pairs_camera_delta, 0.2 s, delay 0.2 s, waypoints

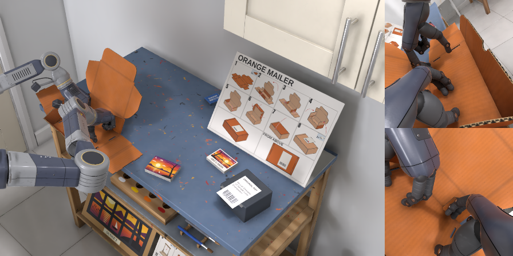R -320 16 1800, 3 71 71, 51 -62 60, 59, tips 15 9 125, 23 83 125, 6 84 126, -10 41 66, -22 39 59. L -416 -30 1867, 0 74 68, -81 -39 43, 33, tips 16 -25 123, 24 -74 125, 6 -71 125, -10 -40 61, -21 -39 55. Base. Camera 2039, 0 -74 -68

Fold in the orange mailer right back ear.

R: position x=+3 y=-4 z=+12 rotation rx=+0.1 ry=-0.1 rz=+0.0 grip=+1 thumb thumb_x=+0 thumb_y=-1 thumb_z=+0 index index_x=+0 index_y=+0 index_z=+0 middle middle_x=+0 middle_y=+1 middle_z=+0 ring ring_x=+0 ring_y=-1 ring_z=+1 little little_x=+0 little_y=+0 little_z=+0 | L: position x=-3 y=+6 z=+6 rotation rx=+0.4 ry=-0.6 rz=+0.6 grip=+5 thumb thumb_x=+0 thumb_y=+5 thumb_z=+1 index index_x=+0 index_y=+1 index_z=+0 middle middle_x=+0 middle_y=-2 middle_z=+0 ring ring_x=-1 ring_y=-1 ring_z=+2 little little_x=+0 little_y=-1 little_z=+2 | base forward=+0 left=+0 turn_left=+0.0
